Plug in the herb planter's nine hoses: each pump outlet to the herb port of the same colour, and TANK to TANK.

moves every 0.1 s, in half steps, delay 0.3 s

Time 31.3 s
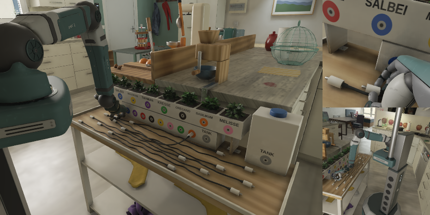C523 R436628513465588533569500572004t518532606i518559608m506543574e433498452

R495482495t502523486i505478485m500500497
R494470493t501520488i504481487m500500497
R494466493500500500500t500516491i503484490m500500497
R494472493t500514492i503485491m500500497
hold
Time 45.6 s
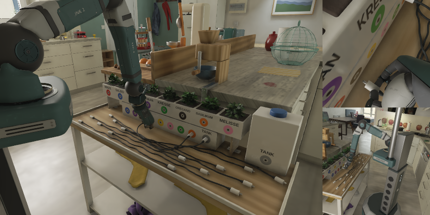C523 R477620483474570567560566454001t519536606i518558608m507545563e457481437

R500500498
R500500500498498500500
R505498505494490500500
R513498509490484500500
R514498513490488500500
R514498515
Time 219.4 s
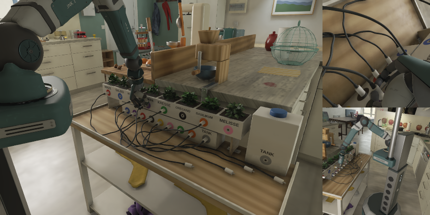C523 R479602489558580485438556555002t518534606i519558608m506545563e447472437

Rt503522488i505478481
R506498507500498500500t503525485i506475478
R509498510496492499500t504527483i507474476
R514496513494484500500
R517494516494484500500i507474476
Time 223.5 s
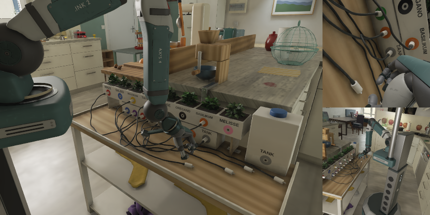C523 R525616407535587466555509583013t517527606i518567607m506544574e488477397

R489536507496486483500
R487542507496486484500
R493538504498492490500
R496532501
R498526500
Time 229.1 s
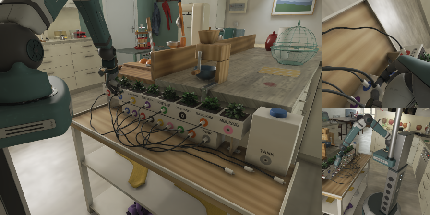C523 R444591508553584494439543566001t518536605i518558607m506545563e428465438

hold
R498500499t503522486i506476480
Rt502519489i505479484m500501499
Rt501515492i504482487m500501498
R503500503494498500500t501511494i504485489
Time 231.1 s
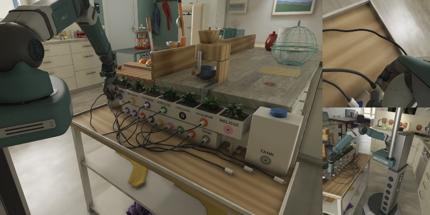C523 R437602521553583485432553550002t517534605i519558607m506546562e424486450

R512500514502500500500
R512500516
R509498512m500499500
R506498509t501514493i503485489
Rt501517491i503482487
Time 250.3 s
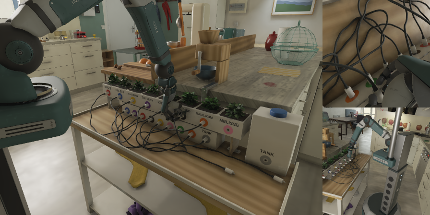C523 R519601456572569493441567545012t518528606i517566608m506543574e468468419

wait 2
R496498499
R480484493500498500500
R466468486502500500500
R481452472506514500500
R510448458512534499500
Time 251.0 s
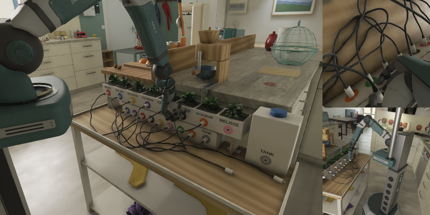C523 R519600456572569493441567545012t517528606i517566608m506543574e467466419

R538462445516546500500
R552480437518552500500
R562492433518554500500
R565498430518554500500
R566500428520554499500
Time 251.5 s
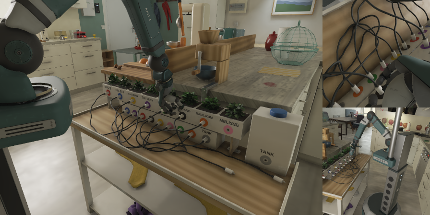C523 R518590447571569485452563561012t517528606i517566608m506543574e464458412

R566500426520554497500
R566500426520554497500
R566500426522552497500
R564506426521552495500
R563516429524552496500
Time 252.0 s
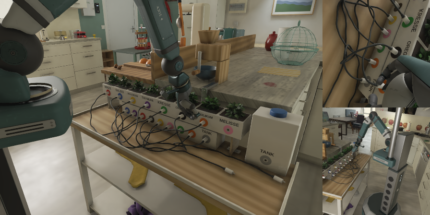C523 R534590429558573465489550586012t517528606i517566608m506543574e471458402

R558534434526550496500
R553552439525548494500
R541570451523542494500
R532580461523536494500
R525586469521534493500
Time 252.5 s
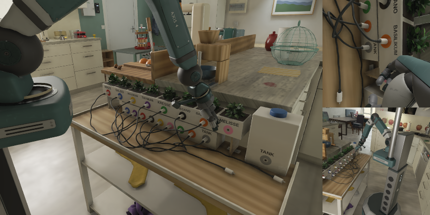C523 R549593410541580456534531589012t517528606i517566608m506543574e480463393

R522580472521530493500
R512552483513518495500
R505520495
hold
hold
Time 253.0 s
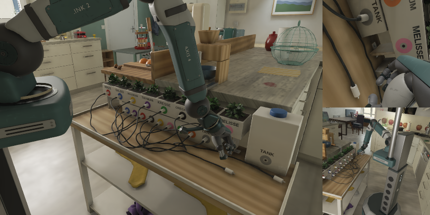C523 R557614400531587461564511576012t517528606i517566608m506543574e493481389

R498522500500498494500
R498540500501496487500
R498544500500496490500
R499534502500498494500
R498528500
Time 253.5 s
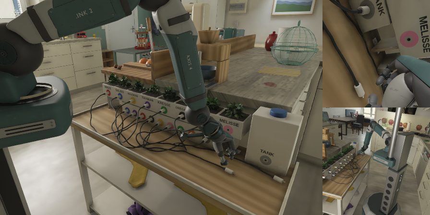C523 R558618399533587463566508575012t517528606i517566608m506543574e495485388

R500524500
R500514500
hold
hold
hold
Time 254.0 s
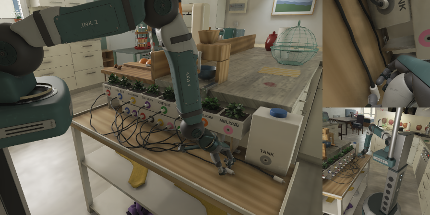C523 R558627400538585463565504576012t517528606i517566608m506543574e497494389

Rt500505500i500495500
hold
hold
Ri500495500
Rt500501500i501495500
Rt500502500i501495500
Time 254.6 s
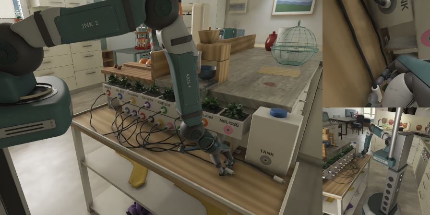C523 R558627400538585463565504576007t517531607i518563608m506543574e497495389

Rt501503497i501495497
Rt502516490i503486490m500500498
Rt503525482i505478481m500500497
Rt504526482i506477482m500500497
Rt503524486i505478485m500500497
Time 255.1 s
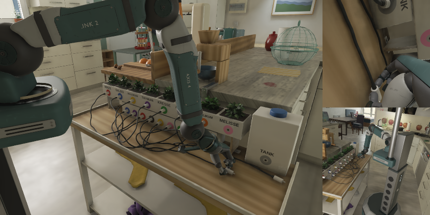C523 R558627400538585463565504576003t517533607i519559608m506543574e497495389

Rt502519490i504481488m500500497
R500496500t501515493i503484491m500500497
R500478500t502512494i503486492m500500497
R500458502496496501500t502512494m500500497
R498450507484482502500
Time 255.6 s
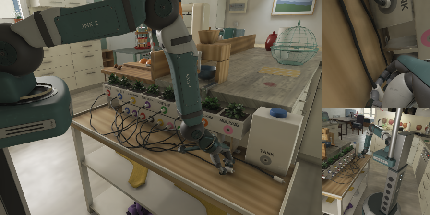C523 R558627400538585463565504576001t518535605i518558607m506543569e497495389

R495454512472468505500m500500497
R494460516467462508500
R494464516465458509500
R494466516465456509500m500501499
R494466516467456508500
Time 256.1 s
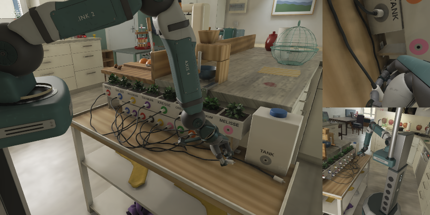C523 R557618401541581459555513582001t518535605i518558608m506543565e494486390

R496466517469456508500
R494470518469454508500
R495474520469452508500
R497480521471452507500
R500484525473452507500
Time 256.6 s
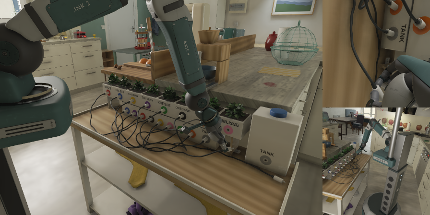C523 R556608405553571454519543588001t518535605i518558608m506544563e490477393

R502488526473452509500t502514493i503485491m500501499
R502490526475452508500t502512494i503486492
R503492528475450508500t502514493i503485490
R503492528477450508500
R502492526480454509500t502512494i503486492
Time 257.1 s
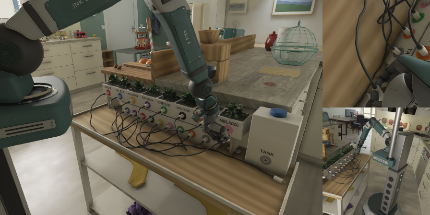C523 R556603412567564463478565573001t518535605i518558608m506545563e487474396

R502496516487470505500
hold
R500500502
hold
R500500500500500500500
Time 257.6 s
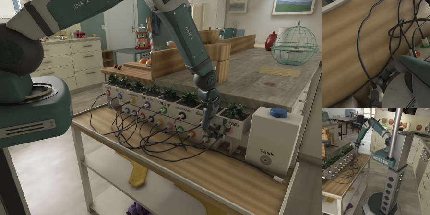C523 R557601419574564481449573545002t518535605i518558608m506545562e486475399

hold
R502500501497498505500
R505500505495496512500
R508502506493496514500
R508500506494496516500
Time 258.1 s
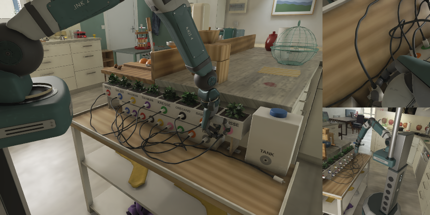C523 R558601419574565481447573544002t518535605i518558608m506545562e486475399

R505500505495498512500
hold
hold
hold
R500498500501498496500
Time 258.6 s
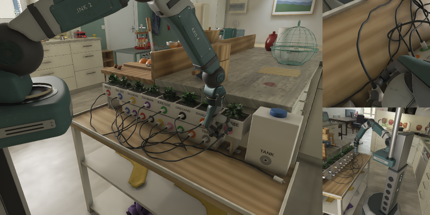C523 R559602420567571479439569539002t518535605i518558608m506545562e488478400

R500496502504496491500
R503496505
R509498510
R512502514
R514500513
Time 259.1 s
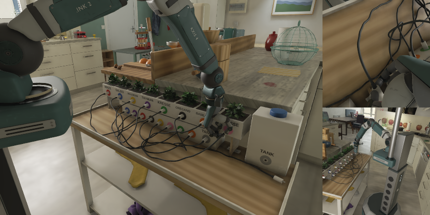C523 R559601421570569481441571539002t518535605i518558608m506545562e487478400

R509498510t501514494i504485490
Rt500517492i504482488
Rt501519490i505480485
Rt501522487i505477482
Rt501524485i506475480
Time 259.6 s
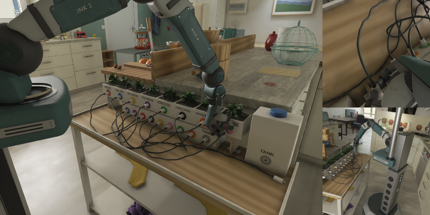C523 R561601423570569481441571539002t520535605i518558608m506545562e488479401

R510498506499496502500t502527482i507473477
R515496511494490508500
R520494514492488510500t502526483
R522492515494490508500
R523492517497492505500t501526481i506473478
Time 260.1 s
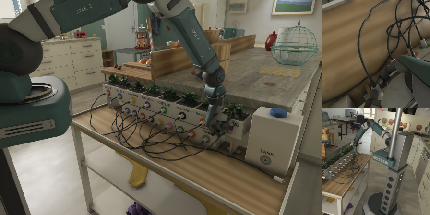C523 R561601423569570482439570537001t520536605i519558608m506545562e488479401

R523494519
R521494517
hold
hold
hold
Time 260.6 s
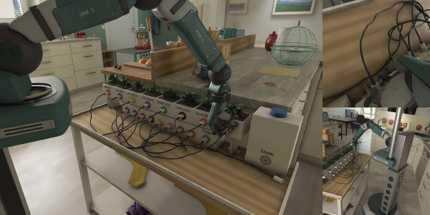C523 R563601424566573484432567530000t522538604i519560608m506545562e489483402

R517492512
R515494509t499514492i503482490
R505498503t500501499i501497499
R500498498t500498500i500501500
Rt500496500i500503500
R493492498t498492501i499505499m500499502
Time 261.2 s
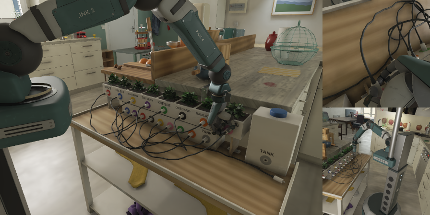C523 R563601425566573484433568530000t523538604i519560608m506545562e489483402

R471476493t496490502i499505499m500498507
R460462481502512500500t495493502i498504499m500498507
R465456466505532497500t496497501i499501500m500499507
R481464455509548496500m500500505
R495472456511554495500m500501504
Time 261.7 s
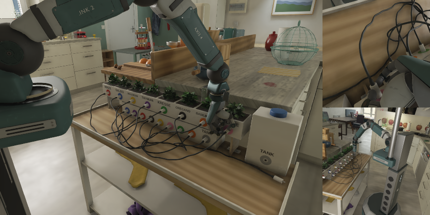C523 R559598424567573484433568531011t521529605i518567608m506544567e486476401

R505480464513556495500t499500500
R513488470515558494500m500500502
R520494472515558494500
R525498475517556494500
R528500479517556494500
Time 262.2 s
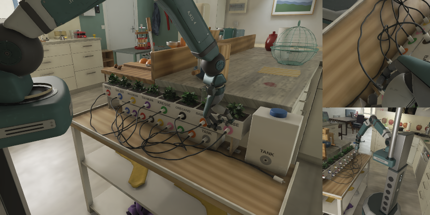C523 R556590414560572465454566559013t518527606i517567608m506544573e483468396

R528500479517556496500
R528498479519556495500
R530498478519556493500
R528500479521554493500
R527500477521554495500
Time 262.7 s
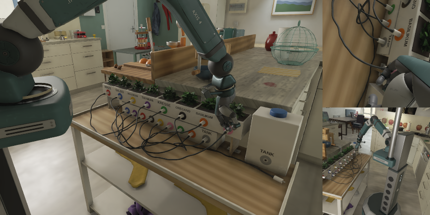C523 R561590407540576450495557582012t517527606i517567608m506543574e485469392

R527500477521554495500
R527498477523554494500
R527498475523554494500
R529500474525554494500
R527504475525552494500
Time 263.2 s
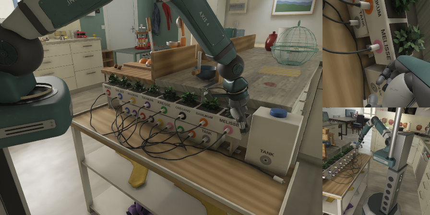C523 R567590401518584450540540582012t517527606i517567608m506543574e488471387

R528510479527552491500
R528520481527552493500
R532534486529550493500
R532548490531550492500
R534558496531550492500
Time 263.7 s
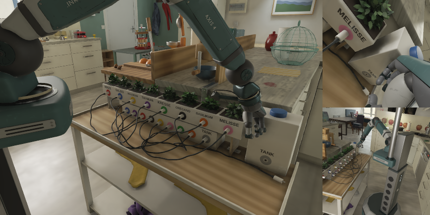C523 R574591395502594466578520559012t517527606i517567608m506543574e490474383

R534564498533548492500
R534570498535548491500
R534570498535548491500
R532570498537546491500
R527558500529536493500
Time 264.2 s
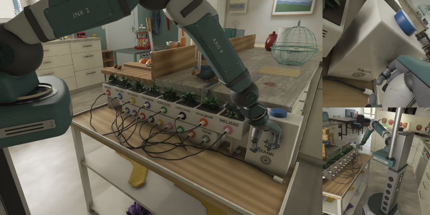C523 R583606394499600496599502517012t517527606i517567608m506543574e498490380

R514532499515520494500
R504508499505506497500
hold
hold
Ri504488503
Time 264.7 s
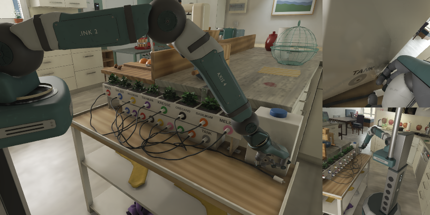C523 R590619394507598519599496486012t517527606i517567608m506543574e501502379

hold
Ri503487503
Ri500494504
Ri500499505
Ri500503506
